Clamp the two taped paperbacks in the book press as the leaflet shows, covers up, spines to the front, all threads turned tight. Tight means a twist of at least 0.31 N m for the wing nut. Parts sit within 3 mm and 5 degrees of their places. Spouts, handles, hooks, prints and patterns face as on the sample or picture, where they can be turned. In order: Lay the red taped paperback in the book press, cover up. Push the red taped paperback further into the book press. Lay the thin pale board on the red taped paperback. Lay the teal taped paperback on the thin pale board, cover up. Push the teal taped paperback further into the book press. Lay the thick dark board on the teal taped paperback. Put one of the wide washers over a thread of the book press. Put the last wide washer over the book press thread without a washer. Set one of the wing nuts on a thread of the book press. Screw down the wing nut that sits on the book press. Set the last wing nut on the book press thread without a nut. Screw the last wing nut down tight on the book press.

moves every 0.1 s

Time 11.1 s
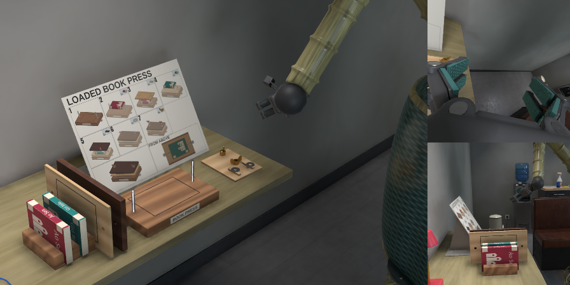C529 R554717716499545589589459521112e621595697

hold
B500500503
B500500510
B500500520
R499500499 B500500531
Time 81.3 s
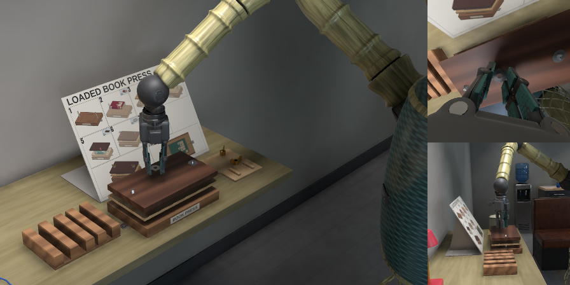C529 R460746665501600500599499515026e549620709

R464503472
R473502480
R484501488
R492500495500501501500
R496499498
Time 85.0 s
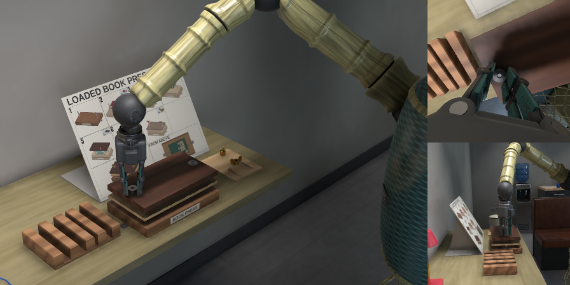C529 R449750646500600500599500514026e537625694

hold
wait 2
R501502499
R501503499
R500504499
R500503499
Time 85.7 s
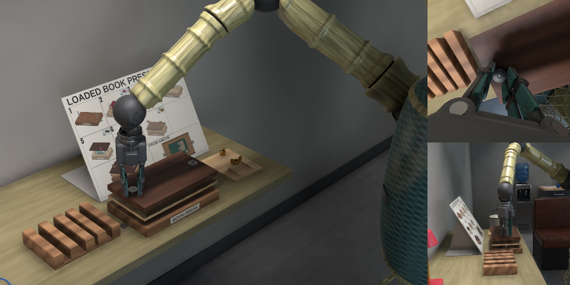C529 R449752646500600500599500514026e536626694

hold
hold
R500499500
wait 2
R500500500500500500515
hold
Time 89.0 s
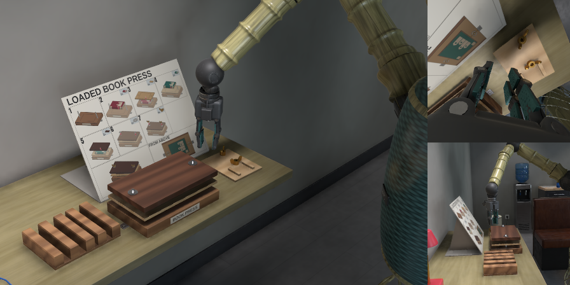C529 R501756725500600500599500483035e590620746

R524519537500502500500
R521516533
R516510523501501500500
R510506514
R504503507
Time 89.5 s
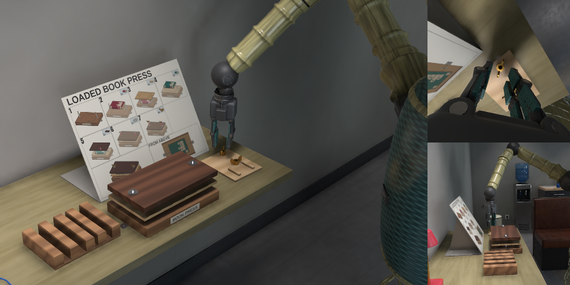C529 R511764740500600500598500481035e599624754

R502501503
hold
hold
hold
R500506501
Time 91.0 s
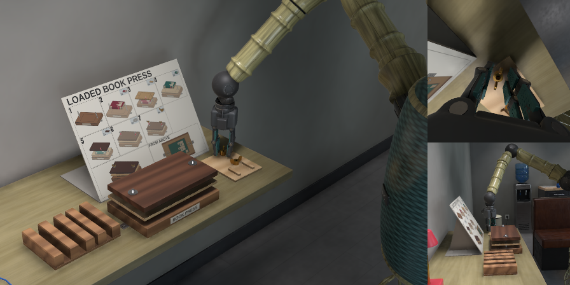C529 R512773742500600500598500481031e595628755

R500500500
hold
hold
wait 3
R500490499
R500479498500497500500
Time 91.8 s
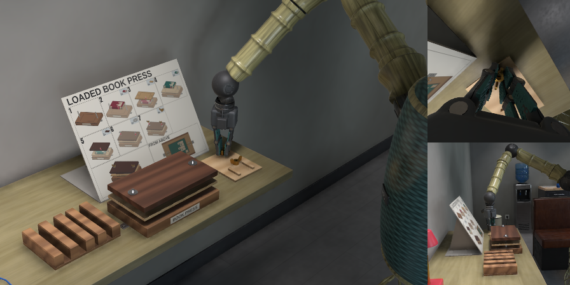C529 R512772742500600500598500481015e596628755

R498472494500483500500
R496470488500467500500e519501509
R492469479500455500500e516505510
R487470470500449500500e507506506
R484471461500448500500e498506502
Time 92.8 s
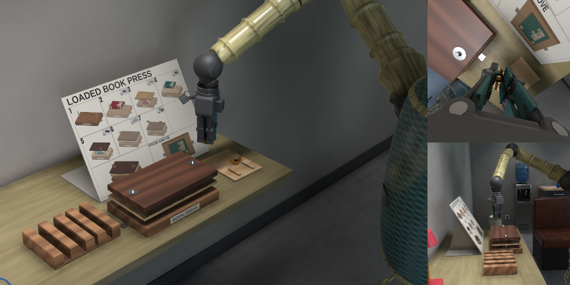C529 R499745711500600500529500596015e592627753

R481499454499464500500
R483506460499468500500e469507486
R488508472499477501500e478508491
R493507484499486501500e487505495
R497503492499493500500e493504498
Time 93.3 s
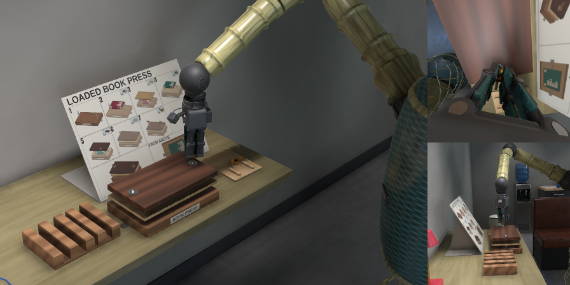C529 R490746690500600500472500596015e578629746

R499501496500497500500
R499501498
hold
hold
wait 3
R501499500
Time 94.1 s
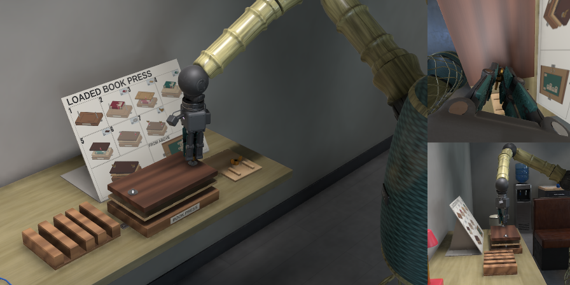C529 R489747689500600500467500594015e576629745

hold
hold
hold
hold
R500502500
R500504500
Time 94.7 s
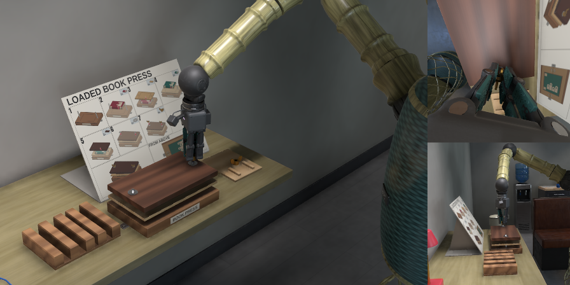C529 R489748689500600500467500594015e577629746

R500505499
R500505499
R501504499
R501503500
hold
hold
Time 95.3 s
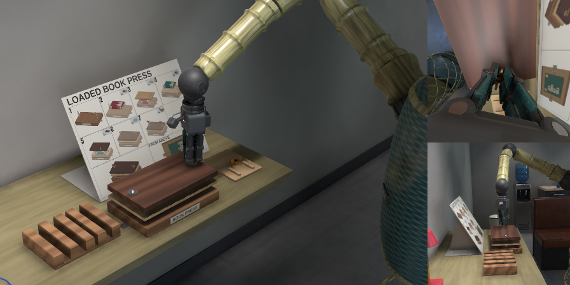C529 R489749689500600500467500594015e576630745

R501502500500522500500
R501502500500543500500
R501501499500551500500e497484486
R501501499500552500500
R501500500500552500500
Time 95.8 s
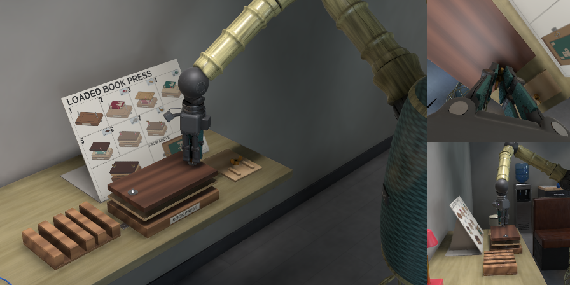C529 R489749689500600500528500596015e574622739

R501500499500552500500
R501499499500552500500e495478475
R501499499500552500500
R501498500501552500500
R501498499501552500500e493477468
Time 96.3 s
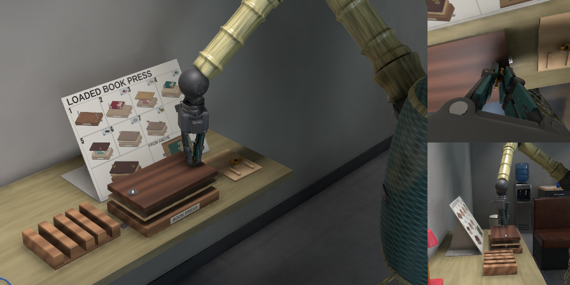C529 R489749689500600500598500521015e570610724

R501497499501552500500
R501497500500551499500
R501496500501551499500
R501496500501551499500
R501495500501552499500
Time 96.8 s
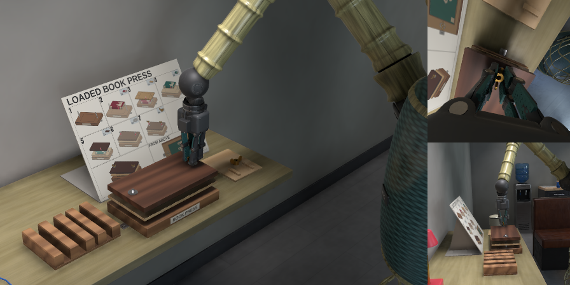C529 R489749689499600499571500430015e565600705

R500495500501548499500
R500494500501529499500
R500494500501510499500
hold
hold
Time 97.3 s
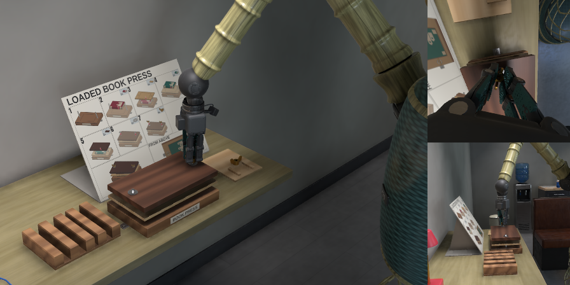C529 R489749689500600500532500405015e562596694

R501499499500500500500
hold
hold
hold
R500499499500500500500
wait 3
R500499500500500500534
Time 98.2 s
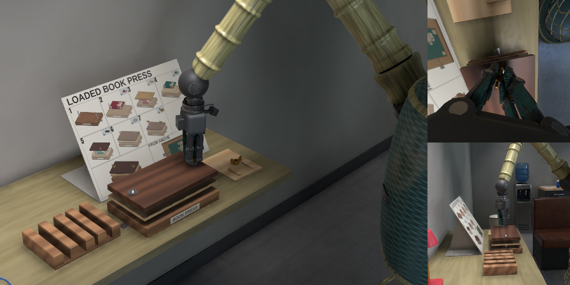C529 R489749689500600500532500405015e562596694

hold
hold
R501500499
R498500499
R487499500
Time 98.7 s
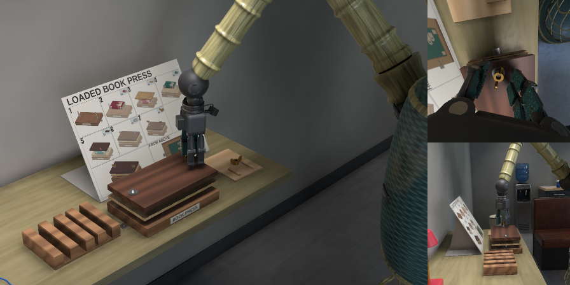C529 R489749689500600500532500405049e562596694

R477499501
R477500500
R483500501500499500500
R488499508
R491500514
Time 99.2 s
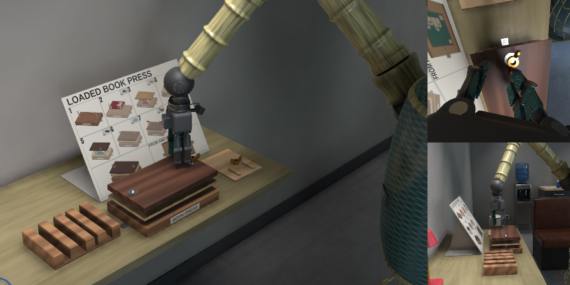C529 R479749690500600500532500405049e558601695

R493500518
R497500519
R504500516
R511499511
R519499508
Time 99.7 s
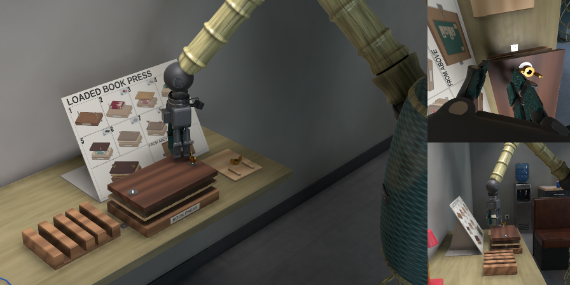C529 R479749699500600500532500405049e559602701

R524499508
R527500509
R525500508
R521500505
R516499499
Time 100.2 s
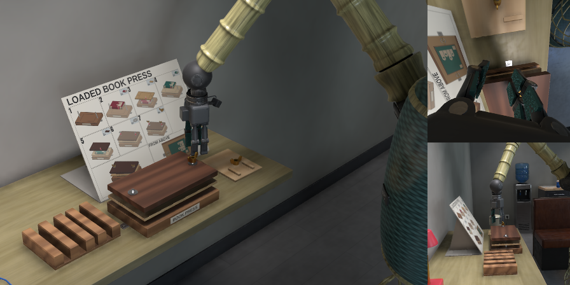C529 R492749703500600500532500405049e567597703

R513500491
R510500485
R507499481
R503499480
R496499484
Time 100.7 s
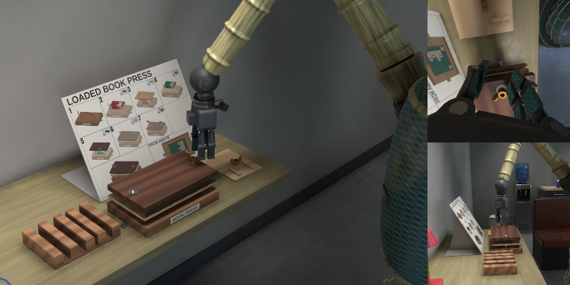C529 R496749696500600500532500405049e567594698

R489500489
R481500490500500500500
R476500490e487509497
R474500490
R476500492
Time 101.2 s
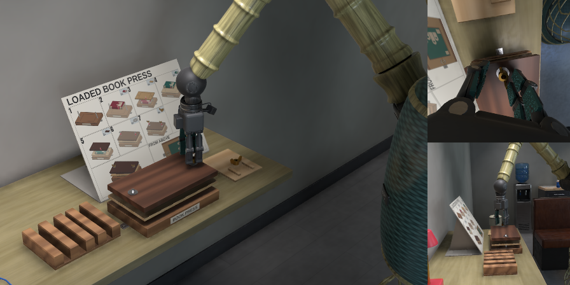C529 R486749690500600500532500405049e561598695

R480500495
R484499500
R487500508
R490500514
R493500518
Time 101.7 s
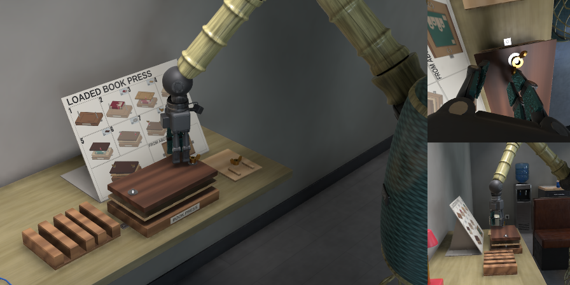C529 R477749692500600500532500405049e557602696

R498500519
R504500516
R511500511
R519499508
R522499507
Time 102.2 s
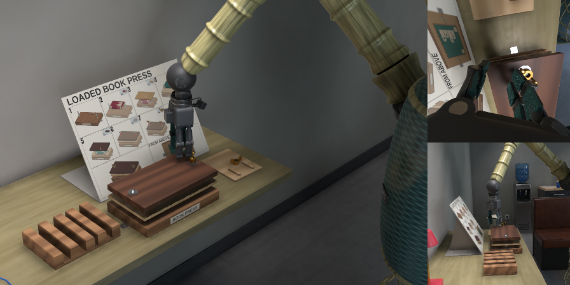C529 R481750700500600500532500405049e561601701

R515500505
hold
hold
hold
R511499503
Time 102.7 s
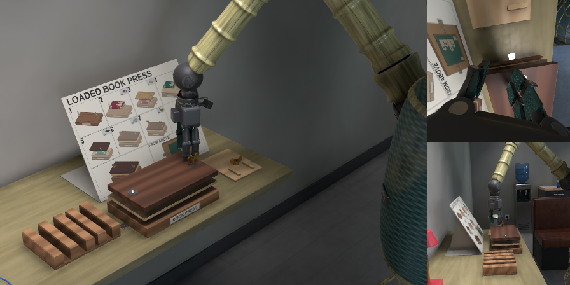C529 R485750701500600500532500405049e563600702

R522499506
R522499505
R517499500
R513500492
R511500486
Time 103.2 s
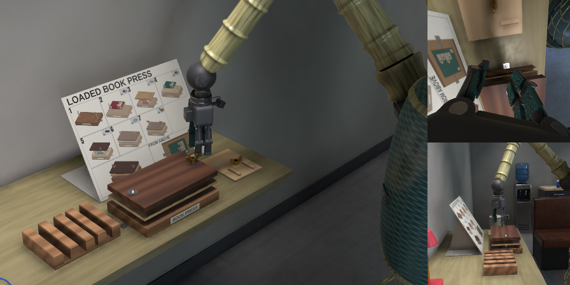C529 R494750702500600500532500405049e568596702

R508500481
R504499480
R497499484
R489500488
R482500490
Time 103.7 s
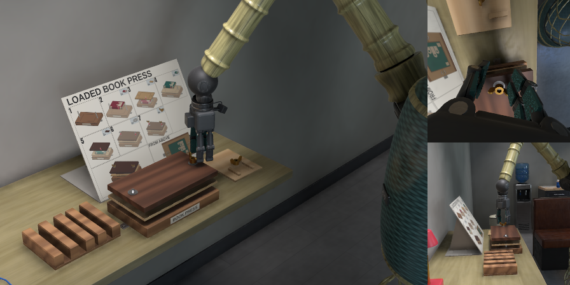C529 R494750693500600500532500405049e565595696

R477500491
R474500490e487510498
R475500491
R479500495
R483499499
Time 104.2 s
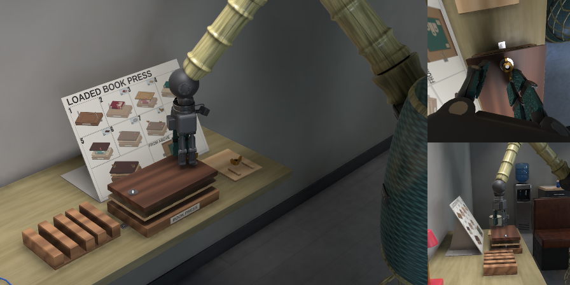C529 R481750689500600500532500405049e558600694

R487500507
R490500514
R493500518
R497500519
R503500516
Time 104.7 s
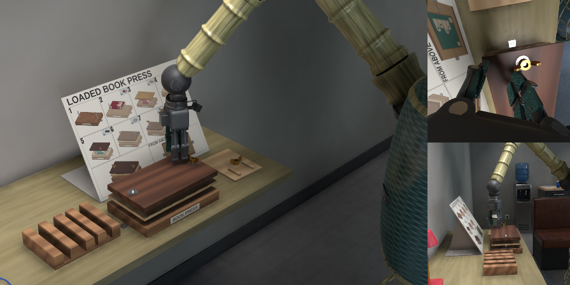C529 R476750696500600500532500405049e557603699

R511500511
R519500509
R524499509
R526499509
R525499508
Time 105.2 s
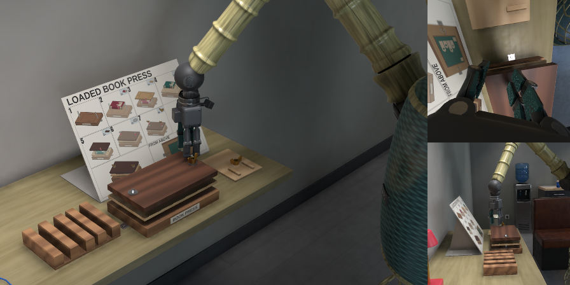C529 R485750701500600500532500405049e564599702

R521500504
R516500499
R513500492
R511500486
R508499482
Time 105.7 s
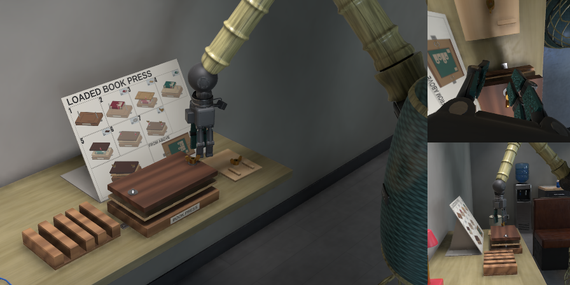C529 R495750700500600500532500405049e567596701

R504499480
R497499483
R489500488
R481500491
R479500492e489508499
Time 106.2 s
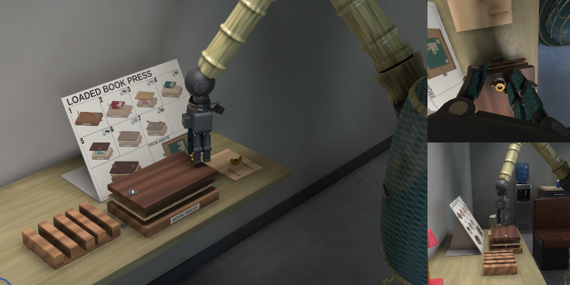C529 R492750692500600500532500405049e564596695

R485500494e493506501
hold
hold
hold
R502500496
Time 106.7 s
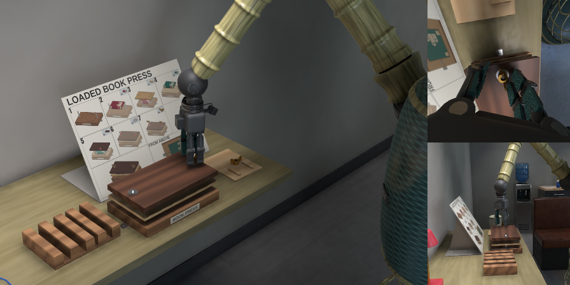C529 R488750691500600500532500405049e562597696

R503501492500500500460
R502500494500500500460
R501500498500500500460
R500500500500500500468
hold
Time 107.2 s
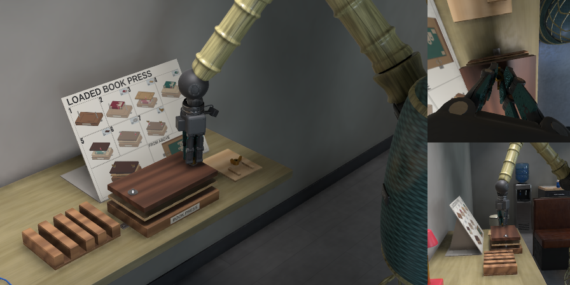C529 R489750689500600500532500405015e562597694

hold
hold
hold
R500500500500522500500
R500500500500544500500
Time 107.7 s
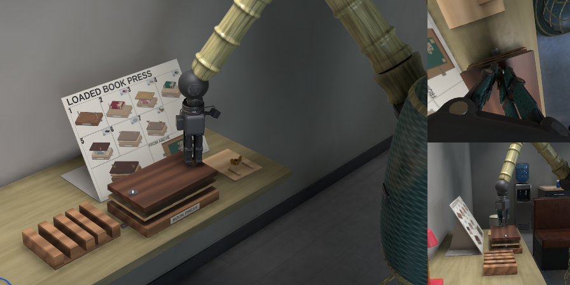C529 R489750689500600500510500401015e561596691

R500500499501550500500
R500500500501551500500
R500500500501551500500
R500500500501551499500
R500499500501551499500
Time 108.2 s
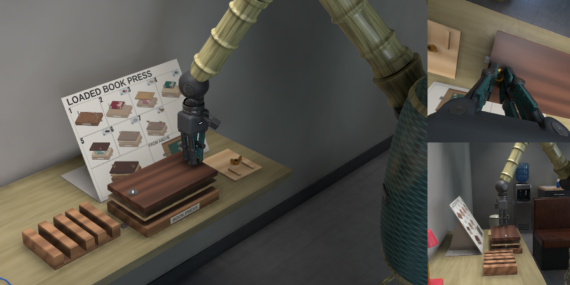C529 R489750689500600499430499429015e556594671

R500499500501547499500
R500499500501529499500
hold
hold
R500499500500508499500
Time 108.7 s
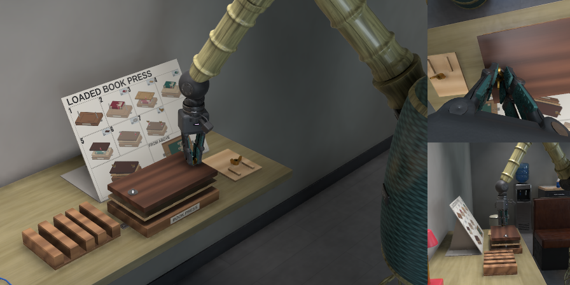C529 R489750689500600499405499469015e553595661

R500499500500516499500
R500499500500518499500
R500499500500518499500
R500499500500519499500
R500499500500519499500
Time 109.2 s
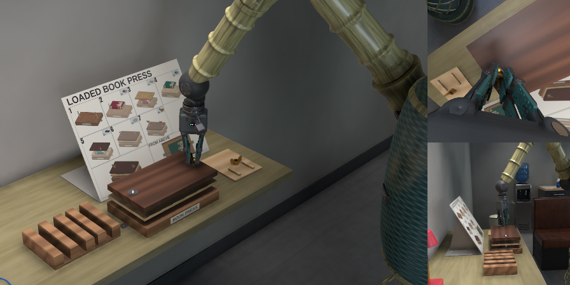C529 R489751689499600500400499500015e551596654

R500499500500519499500
R500499500500518499500
R500499500500518499500
R500499500500519499500e497504488
R500499500500519499500
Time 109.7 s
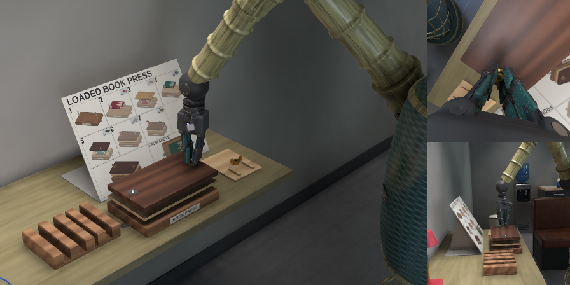C529 R489751689499600500408500539015e549597647

R500499500500519499500
R500498500500519499500
R500498500500518499500
R500498500500518499500
R500498500500519499500
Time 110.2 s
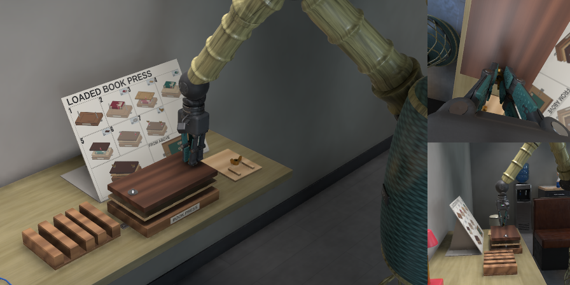C529 R489751689500600500428500569015e547600639

R500498500500519500500
R500498500500518500500
R500498500500518500500
R500498500500519500500
R500498500500519500500
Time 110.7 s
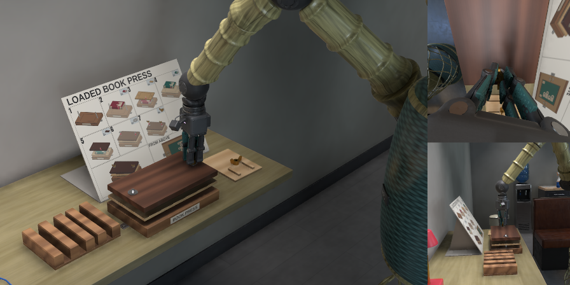C529 R489751689500600500454500589015e545604631

R500498500500519500500
R500498500500519500500
R500498500500518500500e499502496
R500498500500518500500e501498503
R500498500499519500500
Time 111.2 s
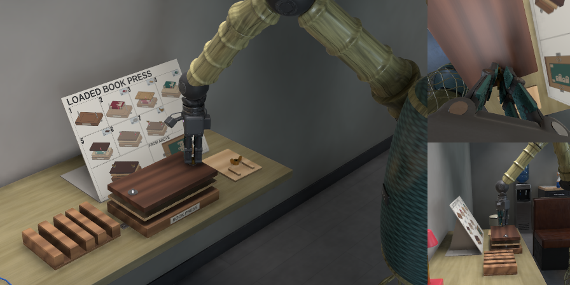C529 R489751689500600500492500600015e544606627

R500498500499519500500e501498503
R500498500500518500500e501497505
R500498500500518500500
R500498500500518500500
R500498500500511500500
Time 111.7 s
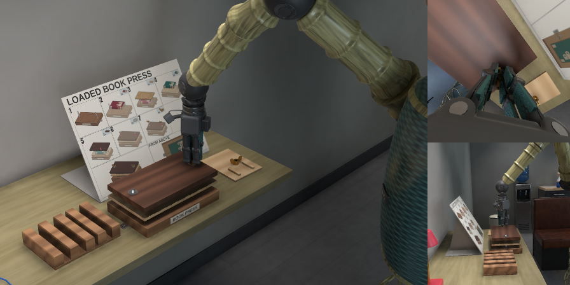C529 R489751688500600500526500597015e544607625

hold
hold
R500498500500507500500
R500498500500514500500
R500497500500516500500
